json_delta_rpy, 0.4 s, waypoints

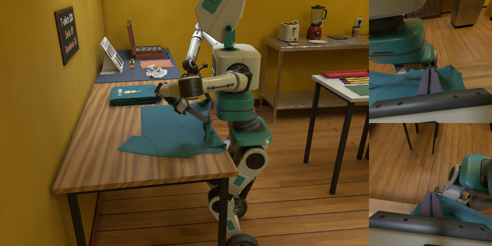R 142 -291 58, -49 -8 -87, -14 99 -1, 4. L 198 171 117, -78 -10 -62, -14 99 0, 5. Base. Camera 293 1576 734, 0 -91 -41, -100 0 -2

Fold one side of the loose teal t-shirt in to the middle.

{"right": {"position": {"x": 13.4, "y": 0.8, "z": 13.9}, "rotation": {"roll": 0.4, "pitch": 1.2, "yaw": -0.3}, "grip": 0.00}, "left": {"position": {"x": 4.4, "y": 0.7, "z": -2.7}, "rotation": {"roll": -0.6, "pitch": 1.0, "yaw": 0.0}, "grip": 0.05}, "base": {"forward": 0.3, "left": 0.0, "turn_left": 0.0}}
